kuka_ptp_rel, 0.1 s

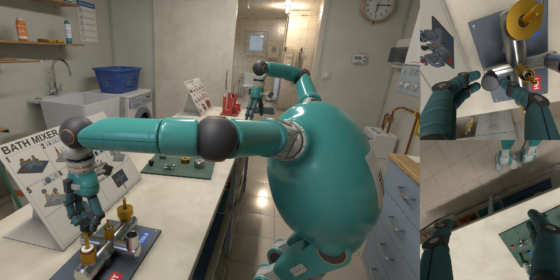R joints 138 93 -81 130 123 -96 -20, 345 -239 202, 0 -1 -100, 4 100 -1, 126, tips 0 -75 146, 12 74 147, -12 74 147. L joints 127 115 -113 72 -74 84 161, 384 679 88, 4 1 -100, -100 -2 -4, 33, tips 0 26 145, 12 -24 146, -12 -24 147. Torso joints 402. Base. Camera -151 974 501, 50 -80 -33, -84 -54 5

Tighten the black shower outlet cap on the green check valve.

L: PTP_REL {A1 -0.05, A2 0.04, A3 0.06, A4 0.02, A5 0.00, A6 0.00, A7 -0.01}
L: GRIP(32.7)
